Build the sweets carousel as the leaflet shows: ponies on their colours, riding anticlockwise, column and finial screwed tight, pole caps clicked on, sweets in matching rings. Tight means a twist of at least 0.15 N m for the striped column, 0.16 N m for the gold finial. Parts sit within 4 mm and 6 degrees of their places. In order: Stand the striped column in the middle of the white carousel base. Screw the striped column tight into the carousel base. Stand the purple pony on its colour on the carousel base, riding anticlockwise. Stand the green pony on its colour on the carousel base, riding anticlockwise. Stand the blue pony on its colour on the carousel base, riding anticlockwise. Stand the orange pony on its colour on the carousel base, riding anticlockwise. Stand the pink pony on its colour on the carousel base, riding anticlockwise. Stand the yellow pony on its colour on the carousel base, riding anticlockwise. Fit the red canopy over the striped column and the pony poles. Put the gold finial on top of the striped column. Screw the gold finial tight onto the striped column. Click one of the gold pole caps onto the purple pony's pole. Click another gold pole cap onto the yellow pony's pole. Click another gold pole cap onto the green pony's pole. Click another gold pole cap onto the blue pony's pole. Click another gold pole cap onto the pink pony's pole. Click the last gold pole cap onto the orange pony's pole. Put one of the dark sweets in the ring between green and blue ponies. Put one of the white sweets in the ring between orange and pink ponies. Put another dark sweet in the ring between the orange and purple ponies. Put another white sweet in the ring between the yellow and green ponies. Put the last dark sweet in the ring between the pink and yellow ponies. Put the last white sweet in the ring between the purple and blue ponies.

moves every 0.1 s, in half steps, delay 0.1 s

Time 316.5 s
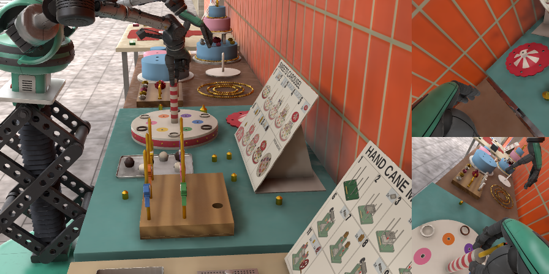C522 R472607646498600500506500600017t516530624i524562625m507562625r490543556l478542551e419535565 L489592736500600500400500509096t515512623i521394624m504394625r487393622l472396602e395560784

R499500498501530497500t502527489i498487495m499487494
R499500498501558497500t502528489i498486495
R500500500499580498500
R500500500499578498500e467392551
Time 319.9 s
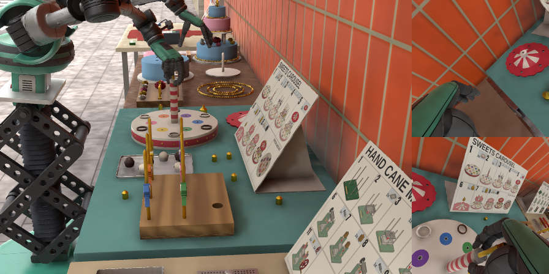C522 R472607646500600500583500444021t517527624i525564625m507563625r490543556l478542551e430535581 L489592736500600500400500509096t515512623i521394624m504394625r487393622l472396602e395560784

R499500498500394500500t499496500i500505500m500505500r500499502l500499501e443498418
R500498500500390500500t499496500i499504500r500498506l501498505e437492425
R500498500502390499500t499498500r500499504l500498504
R499498503502392499500t499500500r501497505l501498504
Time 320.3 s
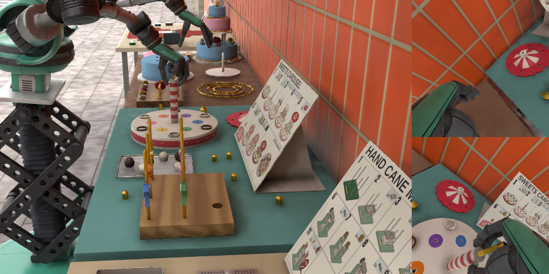C522 R472607645499600499599501511029t516524624i524568625m507568625r490541559l478540554e420535567 L489592736500600500400500509096t515512623i521394624m504394625r487393622l472396602e395560784

R499500503502402499500r501498504l501499504e461504460
R501498502502412499500l501499504e476488484
R503496501504420498500r500500502l500500503
R501496502504422498500r499500502
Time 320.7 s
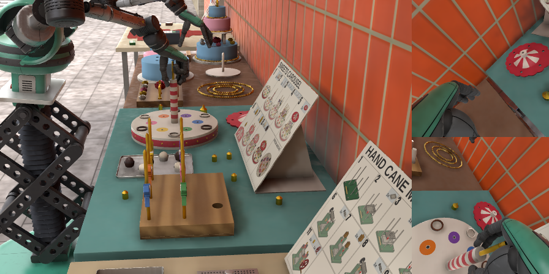C522 R472608645499600499577501564029t515524624i524568625m507569625r491539564l479539558e413535559 L489592736500600500400500509096t515512623i521394624m504394625r487393622l472396602e395560784

R501498502502420499500
R500498500502414499500r500501501
R501498502502406499500r500501501e535528522
R501498502502400499500e547508543
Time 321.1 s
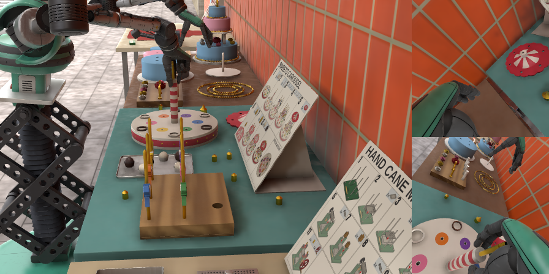C522 R472607645500600500524500597029t515524624i524568625m507569625r490540565l478539559e415541559 L489592736500600500400500509096t515512623i521394624m504394625r487393622l472396602e395560784

R500498504500394500500
R500498504500392500500
R499500503501392502500
R501500502500400500500
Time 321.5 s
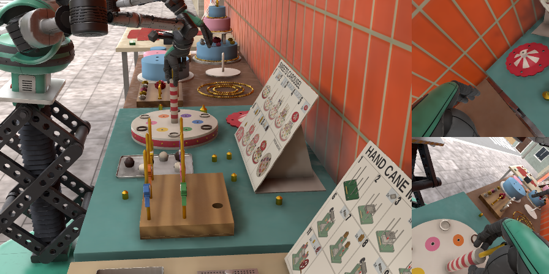C522 R472607646501600500462500593029t515524624i524568625m507569625r490540566l478539559e425544569 L489592736500600500400500509096t515512623i521394624m504394625r487393622l472396602e395560784

R498500501500412500500e541494576
R498498501498434501500
R498498501497466499500
R500500500
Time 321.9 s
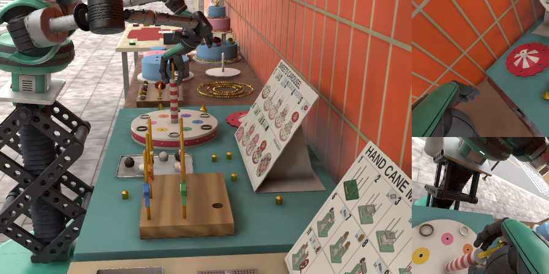C522 R472607646500600501414499552029t515524624i524568625m507569625r490540566l478539559e434544583 L489592736500600500400500509096t515512623i521394624m504394625r487393622l472396602e395560784

hold
R501500497500500500500
hold
hold
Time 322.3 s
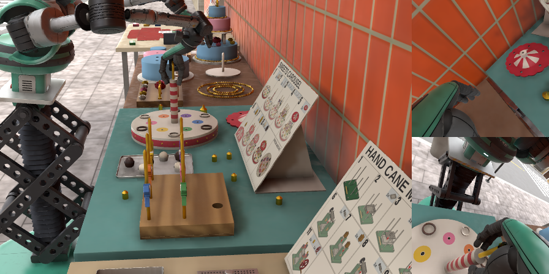C522 R472607646500600501414500551029t515524624i524568625m507569625r490540566l478539559e434544584 L489592736500600500400500509096t515512623i521394624m504394625r487393622l472396602e395560784

R501500502t500503500i500498500m500498500
R503500501500502500500t500506500i500495500m500495500
R502500499500506500500
R500498500500510500500t500505500i500495500m500495500
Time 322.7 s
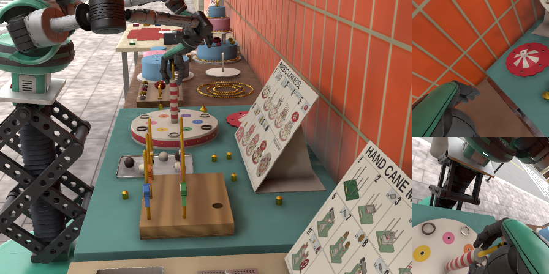C522 R473607646500600501414500551025t515527625i524567625m507567625r490540566l478539559e434544584 L489592736500600500400500509096t515512623i521394624m504394625r487393622l472396602e395560784

R500498500500520500500t500499500i500499500m500495500
R500500500500536500500t500499500m500495500
R499500498500564500500t500502500i499498500m500499500
R501500497500590500500t501514496i499493498m499496498r500500499l501500499
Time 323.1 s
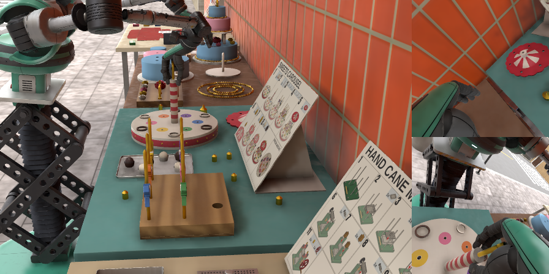C522 R473607646500600500422500562021t515527625i524564626m507562626r490540566l478539559e433544581 L489592736500600500400500509096t515512623i521394624m504394625r487393622l472396602e395560784

R501498497500606500500t503525491i498488496m499492495r500500497l501500497
R499498498500608500500t505532487i498484494m499487493
R499498498502608499500t505529488i497484494r500500497
R498498501502608499500t506528489i497483494r500500497l501501498
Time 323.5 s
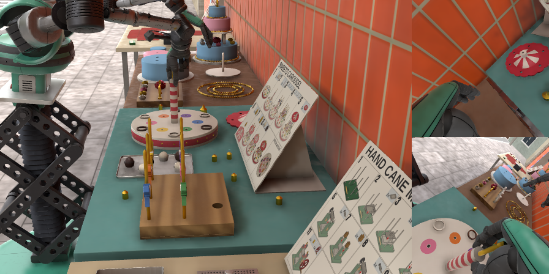C522 R473608646500600499486501599015t513532624i525563625m506560624r490540563l479539557e423540568 L489592736500600500400500509096t515512623i521394624m504394625r487393622l472396602e395560784

R498498501502600499500m500488495l501501498e451430486
R499498503502592499500r500500497l501501498
R499498503502578499500m500489495r500500497l500500498
R497498503500560500500
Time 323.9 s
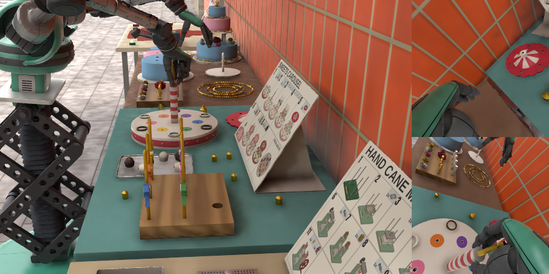C522 R473607646499600500551500586015t513531624i525562625m506560624r490540560l479540554e414528564 L489592736500600500400500509096t515512623i521394624m504394625r487393622l472396602e395560784

R499498503499544498500t507529488r500501497l500500498
R498498501499540498500e484434564
R498498501500538500500e491468534
R499498503500540500500t508529488r499501499l500501499e498492512
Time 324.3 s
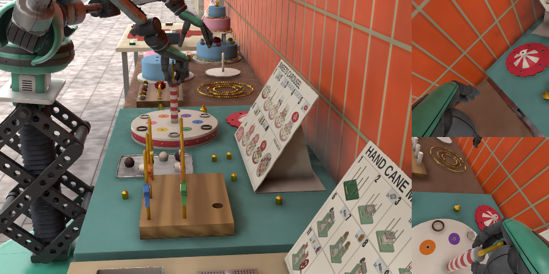C522 R473607645500600501573500568015t513531624i525562625m506560624r490541557l479540552e409510577 L489592736500600500400500509096t515512623i521394624m504394625r487393622l472396602e395560784

R499500503498552501500e509510496
R499498503498568501500e523532482
R500498504500582500500r500502499l500501499e536546482
R500498504499594498500e552554499
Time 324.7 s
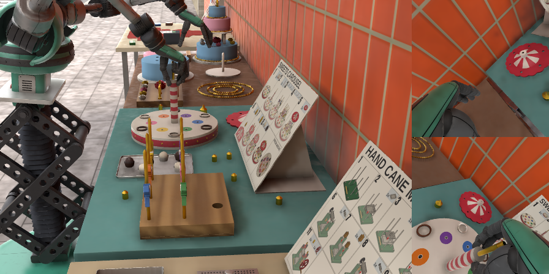C522 R472607645499600500595501532015t513531624i525563625m506560624r490541557l478541551e411512576 L489592736500600500400500509096t515512623i521394624m504394625r487393622l472396602e395560784

R500498504499602498500e565560520
R500498504500608500500e573566534
R500498504500604500500e569560549
R500498504500592500500t509529488e561564546
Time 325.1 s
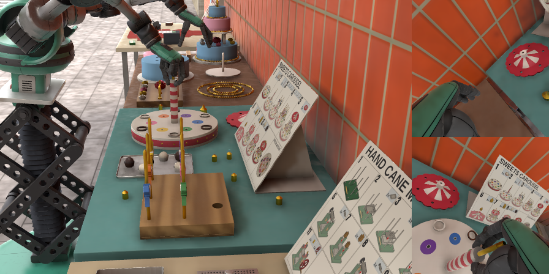C522 R472607645500600501593501463015t513531624i525563625m506560625r490543556l478542551e422523578 L489592736500600500400500509096t515512623i521394624m504394625r487393622l472396602e395560784

R502498506500572500500e552578530
R502498504500542500500
hold
hold
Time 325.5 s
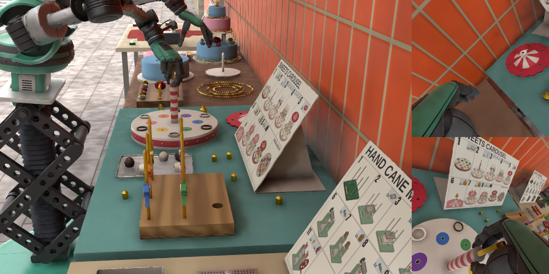C522 R472607646500600501570500429015t514531624i525563625m506560624r490543556l478542551e432536584 L489592736500600500400500509096t515512623i521394624m504394625r487393622l472396602e394560784

R501500502t509529488i496483493
hold
hold
hold
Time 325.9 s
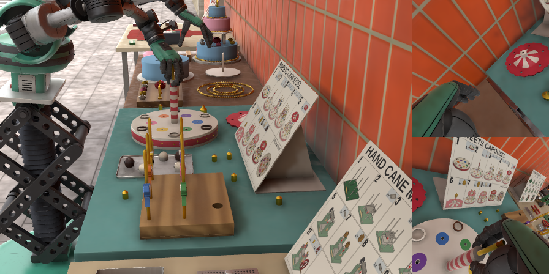C522 R472608645500600501570500428015t515531624i525563625m506560624r490543556l478542551e432536584 L489592736500600500400500509096t515512623i521394624m504394625r487393622l472396602e394560784

hold
R503498503500496500500t503515495i498490497m500495498
R506498504500490500500t499500500i500499500m500500501
R506498504500476500500t500499500i500501500m500501500
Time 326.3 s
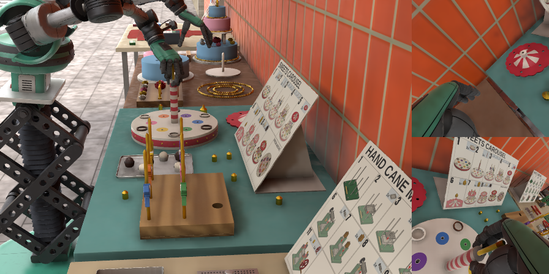C522 R471607645500600500570500429015t516531624i525564625m506559624r490543556l478542551e432536584 L489592736500600500400500509096t515512623i521394624m504394625r487393622l472396602e394560784

R505498502500460500500t500499500i500502500m500502500
R503498503500432500500t501499500i500502500m500502500
R503498501499408498500t501498500i500503500m500502500e454490428
R502500499499396498500t501496500i500504500m500506500r500498504l500499503
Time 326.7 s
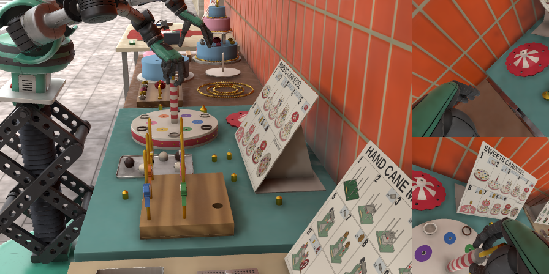C522 R472607646499600500591501458022t514528624i525566626m506563625r490543556l478542551e429535579 L489592736500600500400500509096t515512623i521394624m504394625r487393622l472396602e394560784

R501498497500392500500t501496500i499503500m500507500r500499503e439496424
R499500498500392500500i499501500m500505500r500498507l501498506
R502498499502394499500t500499500l500499504
R500500500502404499500t499501500r500500504l500500503e463502464
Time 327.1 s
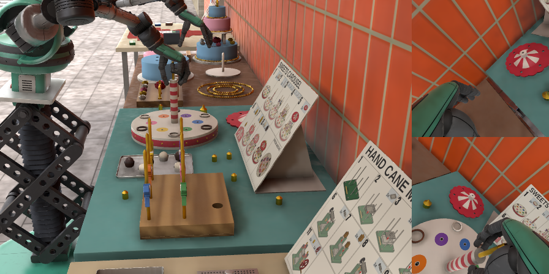C522 R473607646499600499598501521030t516524624i524569626m506569625r490542560l478540554e418535564 L489592736500600500400500509096t515512623i521394624m504394625r487393622l472396602e394560784

R502498499502416499500r500500502l500500502e477486486
R503496501502422499500r500500502
R503498501503424501500
R502500499503424501500r500500502l501500501
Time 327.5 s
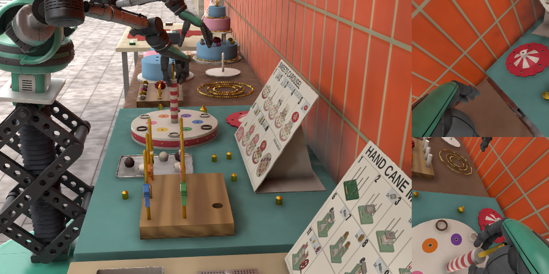C522 R473607646500600499567500574029t515525625i524569626m506569625r490541564l478540558e413535559 L489592736500600500400500509096t515512623i521394624m504394625r487393622l472396602e394560784

R502500499501420502500r500499501
R500500500500410500500
R499500503500400500500l500499501e547510543
R499500503500394500500
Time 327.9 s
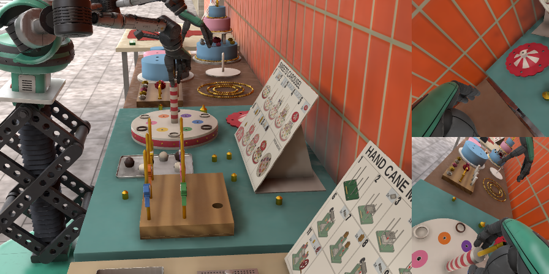C522 R473607646500600500510500600029t515525625i524569626m506569625r490540566l479540559e417542560 L489592736500600500400500509096t515512623i521394624m504394625r487393622l472396602e394560784

R499498503500392500500
R498500501500392500500
R498500501500396500500e552506580
R498500501498408501500e544492583
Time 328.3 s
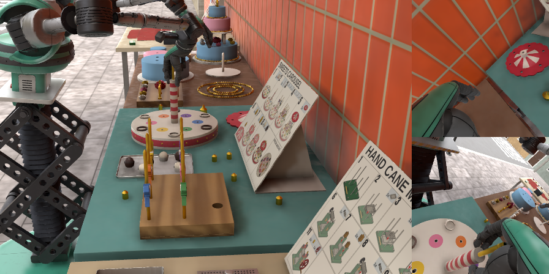C522 R473607646501600501440500580029t515525624i524569626m506569625r490540566l478539560e428544572 L489592736500600500400500509096t515512623i521394624m504394625r487393622l472396602e394560784

R498500501498432501500
R500498500497464499500
R499500498
R498500496498498501500
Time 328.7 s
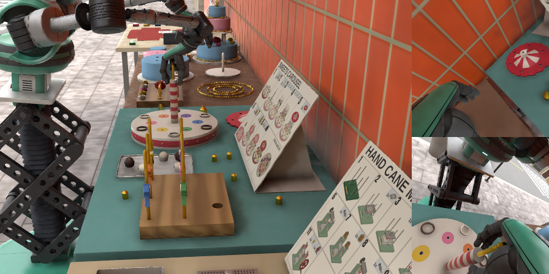C522 R473607647500600501414500551029t515525624i524569626m506569625r490540566l478539560e434544584 L489592736500600500400500509096t515512623i521394624m504394625r487393622l472396602e395560784

hold
hold
Rt500502500i500498500m500499500
R500500500499502498500t500505500i500494500m500495500
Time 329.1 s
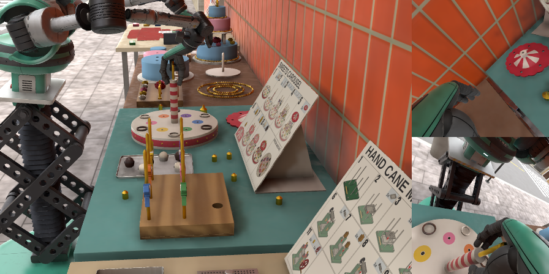C522 R473607646500600501414499551029t515525624i524569626m506569625r490540566l478539560e434544585 L489592736500600500400500509096t515512623i521394624m504394625r487393622l472396602e395560784

R500500500499506498500t500505500
R500498500500510500500t500505500i500494500m500495500
R500498500501520502500t501500500i500499500m500495500
R500500500500536500500m500495500
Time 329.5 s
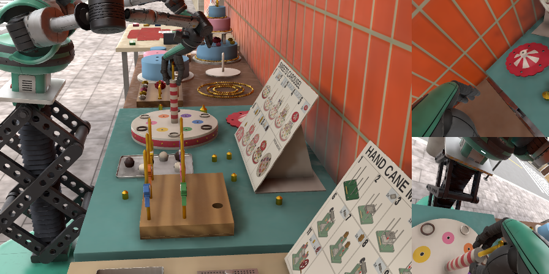C522 R473607646500600500416500555020t515528625i524564626m506564625r490540566l478539560e434544584 L489592736500600500400500509096t515512623i521394624m504394625r487393622l472396602e395560784

R499500498500564500500t500500499m500495500
R501498497500590500500t501508498i499494498m500499499
R500498496502606499500t502520495i498489497m500495497r500501498l501501498
R498498496502608499500t504529490i497484495m500490494r500500497
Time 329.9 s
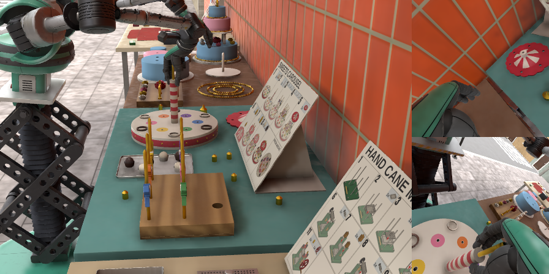C522 R473607646500600499451500587019t514529624i524564626m506561625r490540566l478539559e429542575 L489592736500600500400500509096t515512623i521394624m504394625r487393622l472396602e395560784

R499498498502608499500t504530488i497483494m499487493l501500497
R499500498500608500500i497482494r500500497l500500498e442448462
R498498501502602499500t506528489m499487494r500500497l500500498
R498498501502594499500r500500497l500500498e459396526
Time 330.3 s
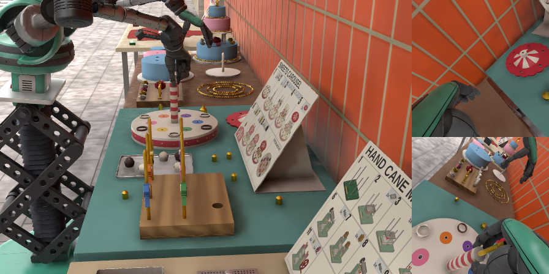C522 R473608646500600500523501597015t513532624i524564626m505560624r490540562l479539556e417536563 L489592736500600500400500509096t515512623i521394624m504394625r487393622l472396602e395560784

R499500503502578499500i497481493r500500497l501501498
R498498501500558500500
R498498501500544500500t506529488i497482493r500501497l500501498e480416576
R498500501497538499500e488448553
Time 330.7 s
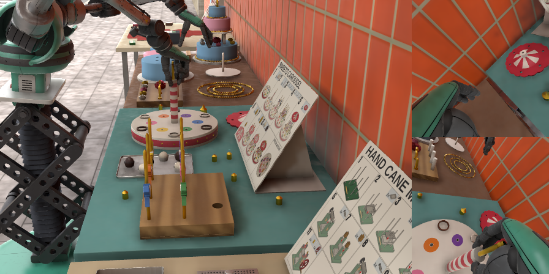C522 R473607646500600501566499575015t513531624i525563626m505560624r490540559l479540554e411516571 L489592736500600500400500509096t515512623i521394624m504394625r487393622l472396602e395560784

R498500501497538499500e495476528
R500500500498540501500t508529489r500501498l500501498e500492511
R498500501498552501500e510512493
R498500501498568501500e522534480
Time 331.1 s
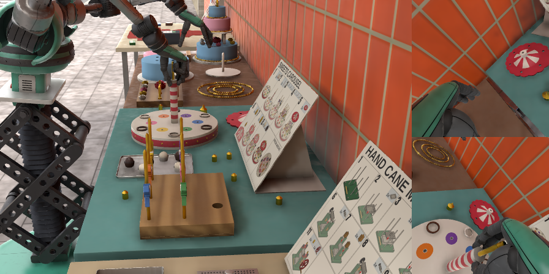C522 R472607646500600501582500557015t512531624i525563626m505560624r490541557l478541552e409509578 L489592736500600500400500509096t515512623i521394624m504394625r487393622l472396602e395560784

R499500503499580498500r499502499e538548482
R499500503499592498500e554556499
R499500503500602500500e566562517
R499500503500608500500e572566536
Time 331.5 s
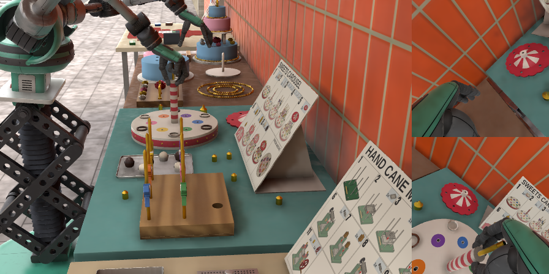C522 R472607645500600501600500509015t513532624i525563626m505560624r490543556l478542551e415517575 L489591736500600500400500509096t515512623i521394624m504394625r487393622l472396602e394560784

R499500503498604501500e568556551
R499500503498592501500e562564547
R499500503498572501500e550570531
R500500500501542502500e531558511
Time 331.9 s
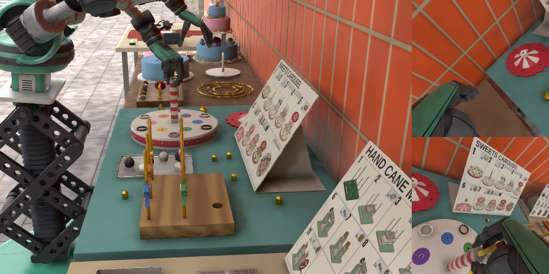C522 R472607646501600501582500443015t513531624i525563626m505559624r490543556l478542551e428529583 L489592736500600500400500509096t515512623i521394624m504394625r487393622l472396602e394560784

hold
hold
R500500500498500501500t508529488i496481493m501490495
Rt507526490i496483494m500491496
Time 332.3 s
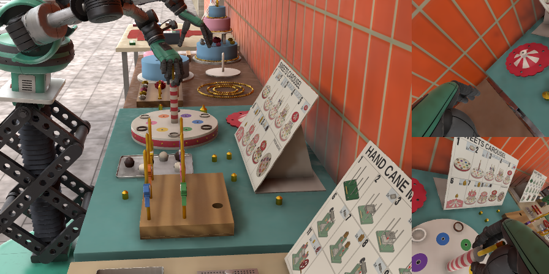C522 R472607646500600501570501429015t513531624i525563626m505559624r490543556l478542551e432536584 L489592736500600500400500509096t515512623i521394624m504394625r487393622l472396602e394560784

R501500502498498501500t503512497i498492498m500496499
R501500502500494500500t499500500i500500499m499500500
R500500500500482500500t499499500i500501500m500501500
R502500499500466500500t500498500i500501500m500502500
